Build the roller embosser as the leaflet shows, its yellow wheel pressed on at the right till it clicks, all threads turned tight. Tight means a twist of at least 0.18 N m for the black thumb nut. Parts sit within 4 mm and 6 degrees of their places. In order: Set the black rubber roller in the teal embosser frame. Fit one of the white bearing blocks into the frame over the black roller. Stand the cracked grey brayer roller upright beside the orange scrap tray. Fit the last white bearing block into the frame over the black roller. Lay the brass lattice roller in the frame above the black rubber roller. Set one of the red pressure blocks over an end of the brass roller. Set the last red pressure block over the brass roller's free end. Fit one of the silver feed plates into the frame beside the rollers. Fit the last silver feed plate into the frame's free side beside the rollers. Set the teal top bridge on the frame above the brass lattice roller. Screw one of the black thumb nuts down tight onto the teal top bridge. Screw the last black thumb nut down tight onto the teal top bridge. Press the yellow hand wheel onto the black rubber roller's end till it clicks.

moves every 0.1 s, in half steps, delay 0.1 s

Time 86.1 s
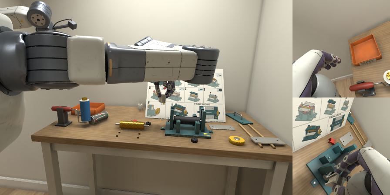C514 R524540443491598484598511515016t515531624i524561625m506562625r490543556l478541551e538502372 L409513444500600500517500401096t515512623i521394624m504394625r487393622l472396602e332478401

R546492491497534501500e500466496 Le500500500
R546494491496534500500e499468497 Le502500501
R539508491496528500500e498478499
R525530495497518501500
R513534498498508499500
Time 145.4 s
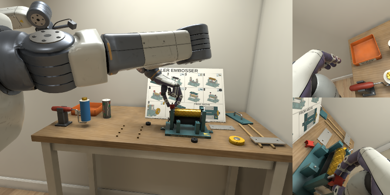C514 R533551441512597481598486489016t514530624i523561625m506561626r490543556l478542550e535491378 L409513444500600500517500401096t515512623i521394624m504394625r487393622l472396602e333478402

R502506496512498507500
R503508495516498509500
R503508495518500509500
R503506495519500508500
Rt504522492
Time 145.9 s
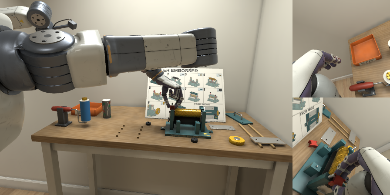C514 R533552440506600493599494488016t514530624i523561625m506561626r490543556l478542550e539495370 L409513444500600500517500401096t515512623i521394624m504394625r487393622l472396602e332478402

R501502498505500503500
hold
R500500500
hold
Rt502511497i499495498m500494498
Rt499500500i500499500m500499500
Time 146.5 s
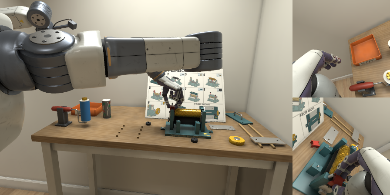C514 R533552440504600497599496488016t515530624i523561625m506561626r490543556l478542550e539496369 L409513444500600500517500401096t515512623i521394624m504394625r487393622l472396602e332478402

Rt500498500i500502500m500502500
Rt500497500i500504500m500504500
Rt500494500i500508500m500510500r500499502l500499501
Rm500510499r500500504l501497503
Rt500498500m500508499r500499504l500498504
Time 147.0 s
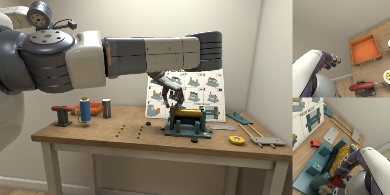C514 R533552440504600497599496488029t515524624i523567625m506568626r490542557l478542551e539496369 L409513444500600500517500401096t515512623i521394624m504394625r487393622l472396602e333478402

Rm500502500l500500505
Rm500498500r500497504l500499505
Rr500498504l501499504
Rr500499505l501499503
Rr500500502
